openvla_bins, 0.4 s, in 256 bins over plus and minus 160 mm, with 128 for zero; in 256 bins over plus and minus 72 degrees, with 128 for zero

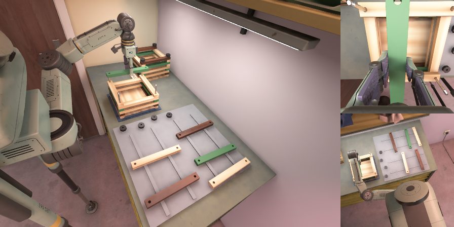R -229 -246 895, -9 73 68, 47 63 -61, 29. Base. Camera 674, 10 -72 -69

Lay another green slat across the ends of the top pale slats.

106 97 160 128 127 127 42 128 128 128
